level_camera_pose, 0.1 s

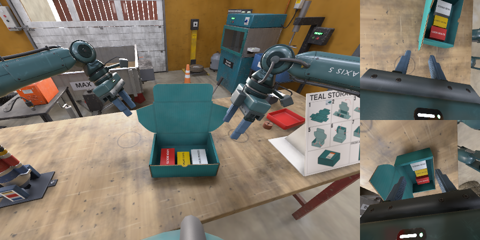R 161 289 338, -31 95 -2, 2 -1 -100, 71. L -183 284 432, 48 88 -1, 2 -2 -100, 44. Base. Head 4 38. Camera 486, 0 61 79, 100 0 0
R540572335469595498502499400071 L454571358548588499502498400044 B500500500 E500500

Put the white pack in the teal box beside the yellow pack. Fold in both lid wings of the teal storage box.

R550564342470595498502498400066
